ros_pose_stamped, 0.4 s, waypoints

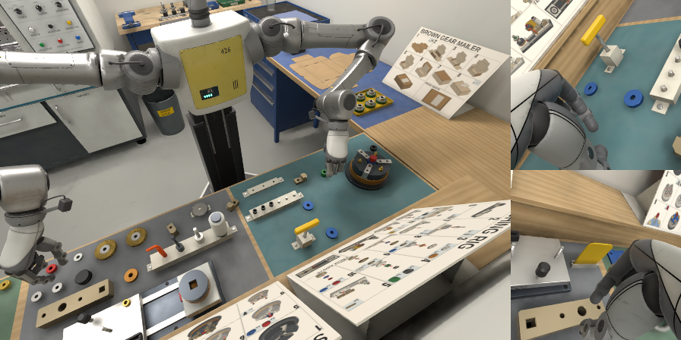R 474 -614 170, 0 1 -100, 71 -70 0, 10, tips 16 33 135, 17 71 136, 7 47 81, -11 43 71. L 525 209 99, 0 1 -100, -82 58 0, 8, tips 17 -33 123, 18 -69 124, 7 -47 80, -11 -44 71. Camera 897 -240 732, -60 27 -75, 47 88 -6
right_pose: {position: {x: 0.4740, y: -0.6139, z: 0.1696}, orientation: {x: -0.923, y: -0.384, z: -0.003, w: 0.003}}
right_gripper: {position: 0.0103}
right_thumb: {thumb_x: 0.0156, thumb_y: 0.0326, thumb_z: 0.1345}
right_index: {index_x: 0.0168, index_y: 0.0712, index_z: 0.1357}
right_middle: {middle_x: 0.0067, middle_y: 0.0469, middle_z: 0.0806}
right_ring: {ring_x: -0.0109, ring_y: 0.0434, ring_z: 0.0711}
left_pose: {position: {x: 0.5252, y: 0.2088, z: 0.0991}, orientation: {x: -0.460, y: 0.888, z: 0.003, w: 0.002}}
left_gripper: {position: 0.0083}
left_thumb: {thumb_x: 0.0168, thumb_y: -0.0333, thumb_z: 0.1227}
left_index: {index_x: 0.0180, index_y: -0.0685, index_z: 0.1239}
left_middle: {middle_x: 0.0070, middle_y: -0.0470, middle_z: 0.0799}
left_ring: {ring_x: -0.0106, ring_y: -0.0435, ring_z: 0.0711}

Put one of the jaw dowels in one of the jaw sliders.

right_pose: {position: {x: 0.4740, y: -0.6145, z: 0.1691}, orientation: {x: -0.923, y: -0.384, z: -0.004, w: 0.003}}
right_gripper: {position: 0.0106}
right_thumb: {thumb_x: 0.0157, thumb_y: 0.0326, thumb_z: 0.1346}
right_index: {index_x: 0.0166, index_y: 0.0716, index_z: 0.1357}
right_middle: {middle_x: 0.0066, middle_y: 0.0468, middle_z: 0.0805}
right_ring: {ring_x: -0.0109, ring_y: 0.0434, ring_z: 0.0712}
left_pose: {position: {x: 0.5117, y: 0.0861, z: 0.0529}, orientation: {x: -0.385, y: 0.923, z: 0.006, w: 0.001}}
left_gripper: {position: 0.0085}
left_thumb: {thumb_x: 0.0171, thumb_y: -0.0331, thumb_z: 0.1227}
left_index: {index_x: 0.0174, index_y: -0.0685, index_z: 0.1236}
left_middle: {middle_x: 0.0066, middle_y: -0.0474, middle_z: 0.0793}
left_ring: {ring_x: -0.0105, ring_y: -0.0435, ring_z: 0.0706}
